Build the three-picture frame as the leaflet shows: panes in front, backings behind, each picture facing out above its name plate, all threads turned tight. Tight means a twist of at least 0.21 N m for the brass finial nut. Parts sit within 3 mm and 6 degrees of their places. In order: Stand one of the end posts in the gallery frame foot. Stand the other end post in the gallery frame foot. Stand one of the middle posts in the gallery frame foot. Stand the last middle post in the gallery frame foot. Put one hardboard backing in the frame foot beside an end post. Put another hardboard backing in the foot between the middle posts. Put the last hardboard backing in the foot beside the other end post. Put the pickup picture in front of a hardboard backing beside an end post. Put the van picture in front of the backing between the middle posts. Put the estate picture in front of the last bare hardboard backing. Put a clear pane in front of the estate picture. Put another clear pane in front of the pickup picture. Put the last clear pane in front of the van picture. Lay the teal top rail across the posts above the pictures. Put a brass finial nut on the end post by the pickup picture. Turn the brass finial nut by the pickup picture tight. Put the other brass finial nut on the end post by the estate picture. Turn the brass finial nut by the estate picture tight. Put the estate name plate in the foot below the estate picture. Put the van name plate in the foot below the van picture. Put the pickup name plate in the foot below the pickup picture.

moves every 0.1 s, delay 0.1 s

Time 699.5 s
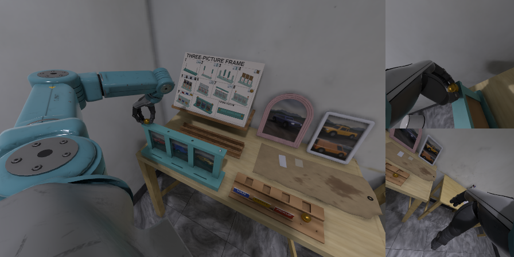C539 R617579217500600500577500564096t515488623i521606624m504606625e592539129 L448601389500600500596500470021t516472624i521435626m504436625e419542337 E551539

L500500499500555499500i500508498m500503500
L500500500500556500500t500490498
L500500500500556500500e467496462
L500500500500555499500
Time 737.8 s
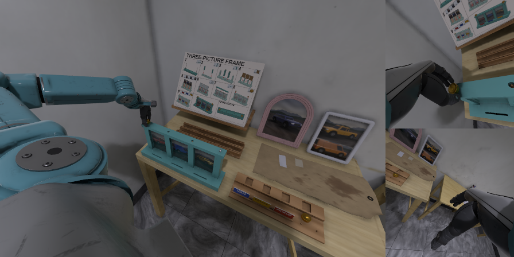C539 R617579217500600500577500564096t515488623i521606624m504606625e592539129 L448601389500600500505500400032t515477625i521430625m504430625e398533316 E551539

L500501499t500497500i500502500m500503500
Lt500494500i500505500m500505500
L500501499m500505500
Lt500494500i500505500m500505500
Lt500500499i500501500m500505500
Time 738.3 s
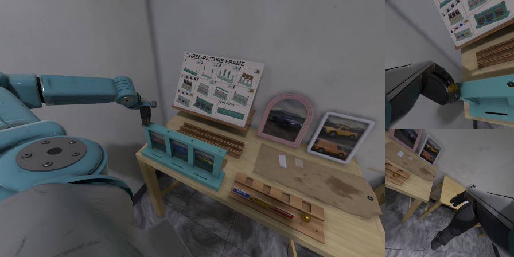C539 R617579217500600500577500564096t515488623i521606624m504606625e592539129 L448602389500600500505500400024t515473625i521433626m504434625e398533316 E551539

Lt500499500i500501500m500501500
Lt501486496i499510497m500504498
Lt502473491i499518494m500508496
Lt502473490
Li499518494m500509496
Lt502474490
Lt502473490i499519494
Li499519493
Lt503472489
Lt503471488m501509496
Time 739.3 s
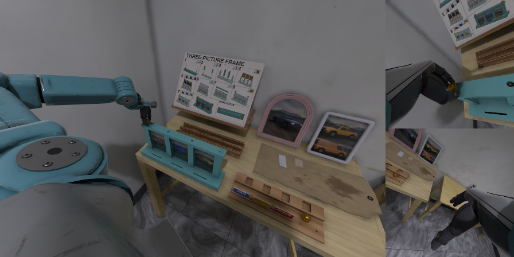C539 R617579217500600500577500564096t515488623i521606624m504606625e592539129 L448602389500600500505500400018t516470624i522435625m504437625e398533315 E551539

Li498520493
Lt503470487i498520492m501510496
L499500500500504500500t503469487i498521492
L499500500500510500500
L499500500500515500500t503468486i499522491
L499500500500516500500t502466484i499524490m501511495
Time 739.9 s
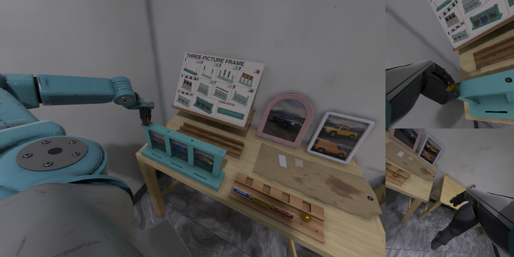C539 R617579217500600500577500564096t515488623i521606624m504606625e592539129 L448602389500600500496500400018t517470624i521435625m504438625e397532315 E551539

L500500500500513500500m501510496e497499495
L501500500500507500500t499466485
hold
hold
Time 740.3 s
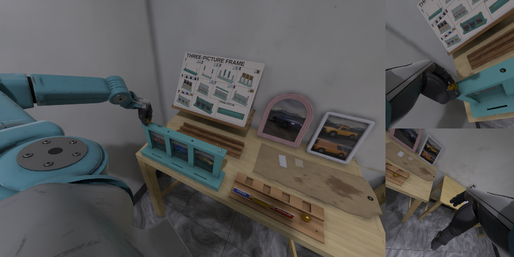C539 R617579217500600500577500564096t515488623i521606624m504606625e592539129 L448602389500600500482500402017t520469624i521435625m504438625e396531313 E551539

hold
L501500500499508500500t497467485
L501500500499515500500
L501500500500512500500
Lt496467485
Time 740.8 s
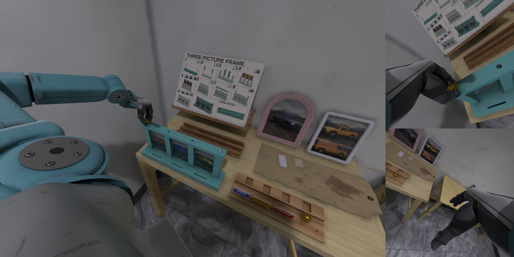C540 R617579217500600500577500564096t515488623i521606624m504606625e592539129 L448602389500600500470500405017t519469624i521435625m504438625e396531313 E551539

hold
L501500500500501500500
hold
Lt495467485
L501500500500505500500
L501500500500513500500
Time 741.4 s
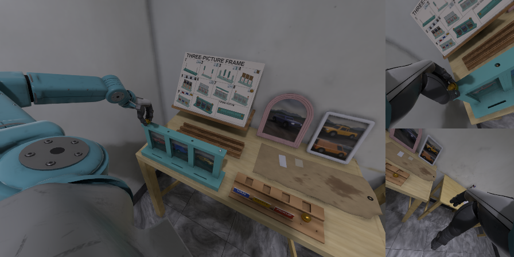C539 R617579217500600500577500564096t515488623i521606624m504606625e592539129 L448602389500600500468500405017t519469624i521435625m504438625e396530312 E551539

L500500500500514500500
L500500500500508500500
Lt494467485
hold
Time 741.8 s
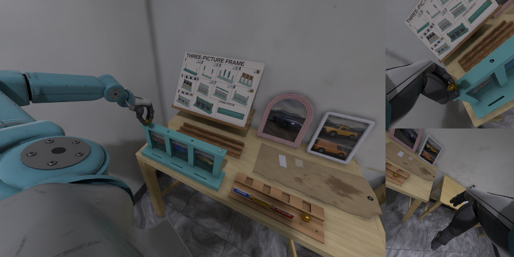C539 R617579217500600500577500564096t515488623i521606624m504606625e592539129 L448602389500600500455500410017t519469624i521435625m504438625e396530312 E551539

hold
Lt495482494i499513496m501505498
Lt501500500i500501500m500501500
Lt500501500i500499500m500499500
Lt500501500i500499500m500498500
Lt499501500i500498500m500497500
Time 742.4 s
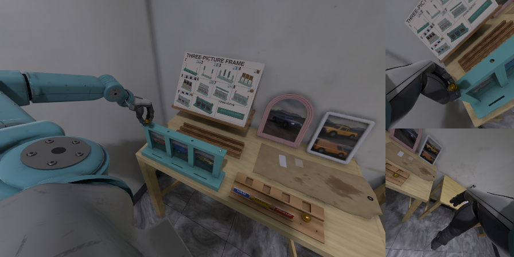C540 R617579217500600500577500564096t515488623i521606624m504606625e592539128 L448602389500600500455500411021t520471625i521433626m503437625e396530312 E551539

Lt499502500i500498500m500497500
Lt497509500i500492500m500491500
L500500500t496509500i500494500m501490500
Lt496506500i500497500m501494500
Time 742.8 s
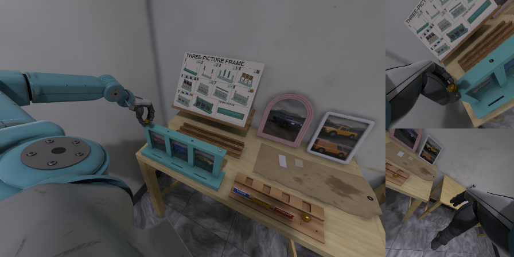C539 R617579217500600500577500564096t515488623i521606624m504606625e592539129 L448602389500600500455500411032t518476625i521428626m503431625e396530312 E551539

hold
Lt499500500
hold
Lt500499500
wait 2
L506488497500501500500t500501500i500499500m500499500
L514478492500502500500
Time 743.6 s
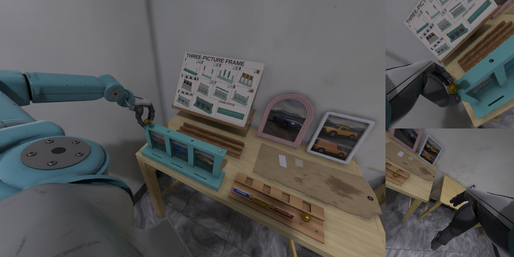C539 R617579217500600500577500564096t515488623i521606624m504606625e592539129 L448602389500600500455500411038t516479625i521427626m504427625e396530312 E551539

L530481482500505500500e499501499
L545490473500508500500
L555496469500509500500
L557499467500510500500
